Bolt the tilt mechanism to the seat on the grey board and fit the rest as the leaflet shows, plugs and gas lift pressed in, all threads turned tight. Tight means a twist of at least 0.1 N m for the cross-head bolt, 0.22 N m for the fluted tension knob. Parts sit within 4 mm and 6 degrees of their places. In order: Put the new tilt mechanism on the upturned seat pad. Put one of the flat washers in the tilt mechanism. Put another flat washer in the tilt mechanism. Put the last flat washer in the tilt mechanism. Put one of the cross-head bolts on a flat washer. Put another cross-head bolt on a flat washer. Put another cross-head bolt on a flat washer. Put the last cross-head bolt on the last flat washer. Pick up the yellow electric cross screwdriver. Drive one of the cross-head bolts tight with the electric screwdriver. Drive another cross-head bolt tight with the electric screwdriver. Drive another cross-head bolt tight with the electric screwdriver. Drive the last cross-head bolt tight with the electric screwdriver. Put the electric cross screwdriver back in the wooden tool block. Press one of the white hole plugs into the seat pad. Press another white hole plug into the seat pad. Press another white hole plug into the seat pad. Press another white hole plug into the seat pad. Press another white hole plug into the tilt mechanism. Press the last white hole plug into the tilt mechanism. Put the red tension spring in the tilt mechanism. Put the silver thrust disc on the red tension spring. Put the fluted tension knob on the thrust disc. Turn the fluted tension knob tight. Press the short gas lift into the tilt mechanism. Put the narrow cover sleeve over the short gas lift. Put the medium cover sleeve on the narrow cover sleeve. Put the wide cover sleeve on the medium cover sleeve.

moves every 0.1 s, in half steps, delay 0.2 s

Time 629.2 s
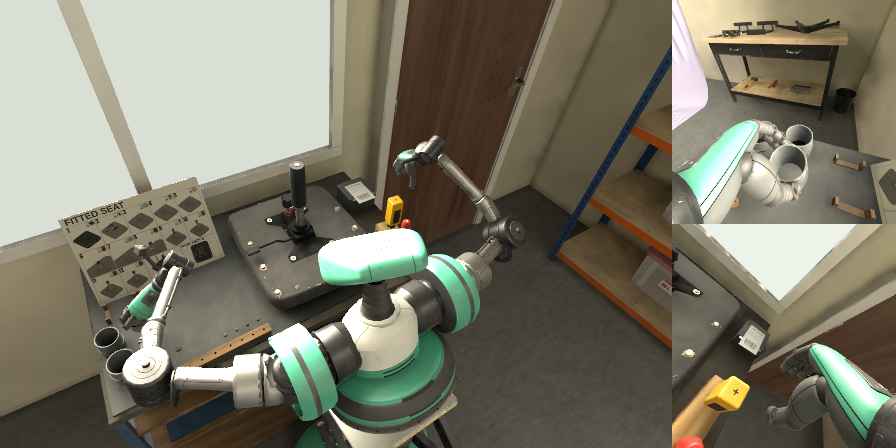C544 R564712526510599510461495592055t515512625i521582626m504582626r487583622l472585609e627713461 L362748421452585523542500591052t515487624i524420625m506421625r490460559l479460553e406705349

L529400523499528502500t502477497r499499499l500499499
L534402525499528502500
L539402528500530500500e505468507
Re498504504 L542406532500530500500t502477496r500498499e504462509
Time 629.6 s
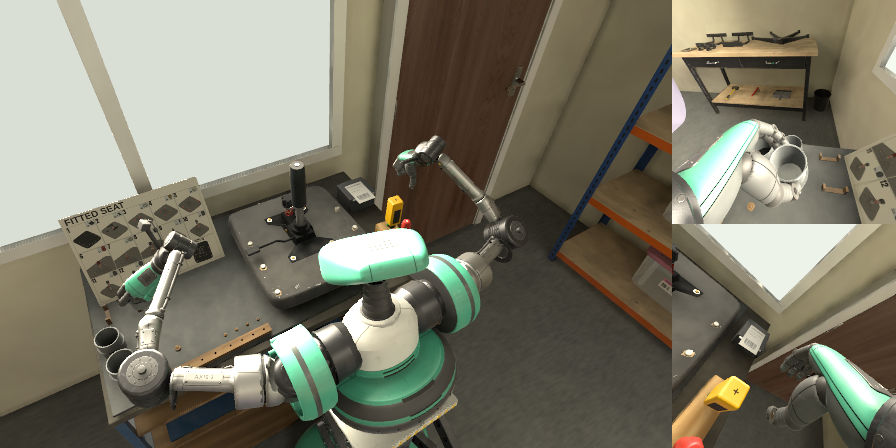C544 R564712526511599510461495592055t515512625i521582626m504582626r487583622l472585609e627714461 L368726426457584532560500580052t515487624i524421625m506421625r490459557l478459552e407701348

L545408534500528500500
L550416539498528499500
L551414544500528500500
L556422544500528500500
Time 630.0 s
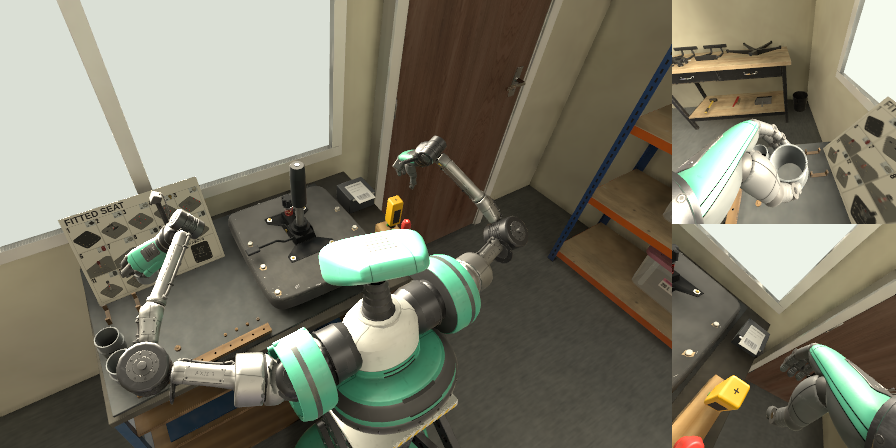C544 R564713525511599510461495592055t515512625i521582626m504582626r487583622l472585609e627714461 L378706433465585540576501565052t515487624i524421625m506421625r490457556l478458551e408693352

L562426545501530498500e516454529
L564430549501530498500e522444526
L567434553500528500500e527442526
L570442555500528500500e526452532
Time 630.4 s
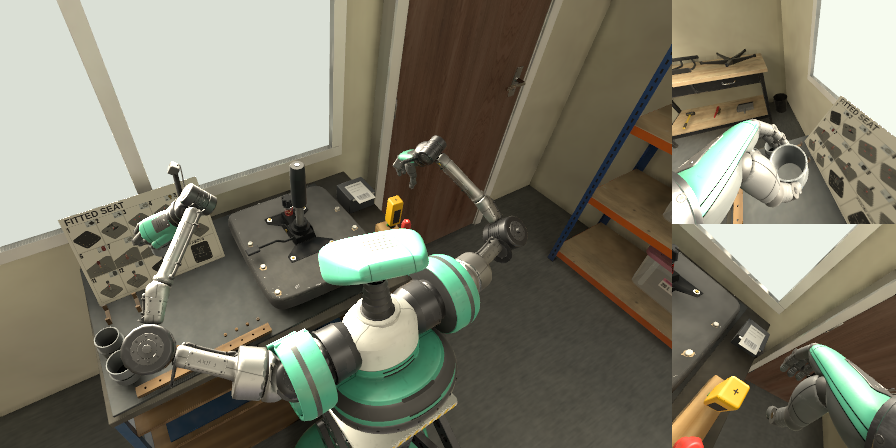C544 R564712526511599510461495592055t515512625i521582626m504582626r487583622l472585609e627714461 L391690443475585546588500547052t515487624i524421625m506421625r490457556l478458551e412683358

L572446556500530500500e525462537
L573452558500530500500e525468541
L575458559500528500500e528472545
L578462561500528500500e530474546
